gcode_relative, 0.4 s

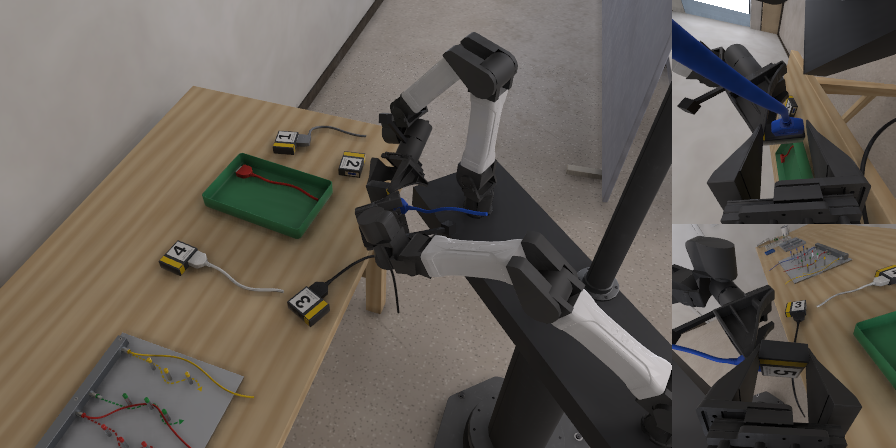R 286 -375 162, 71 56 -42, 44 -82 -36, 60. L 265 -316 143, -34 -89 -29, -11 34 -93, 58. Camera 724 499 1096, -24 -64 -73, -92 39 -4

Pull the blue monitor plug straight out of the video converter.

T1 G91 G1 X0.6 Y-1.3 Z1.9 A0.4 B-0.5 C-0.5 S49.7
T2 G91 G1 X0.6 Y-0.8 Z-3.1 A0.7 B0.2 C0.6 S29.2
